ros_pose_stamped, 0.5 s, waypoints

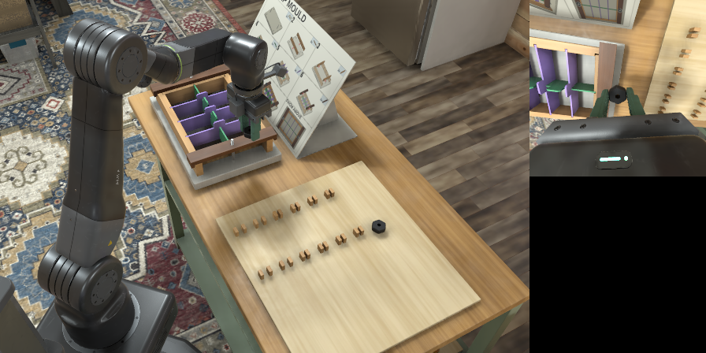R 537 -191 141, 0 0 -100, -56 -83 0, 32. Base. Camera -395 -523 1084, 63 20 -75, 30 -96 -1
pose: {position: {x: 0.5374, y: -0.1908, z: 0.1413}, orientation: {x: 0.956, y: -0.294, z: 0.001, w: 0.001}}
gripper: {position: 0.0318}
base: {forward: 0.0000, left: 0.0000, turn_left: 0.000}

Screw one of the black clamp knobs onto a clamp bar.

pose: {position: {x: 0.5356, y: -0.1429, z: 0.1259}, orientation: {x: 0.962, y: -0.273, z: 0.001, w: 0.001}}
gripper: {position: 0.0005}
base: {forward: -0.0001, left: -0.0001, turn_left: 0.000}
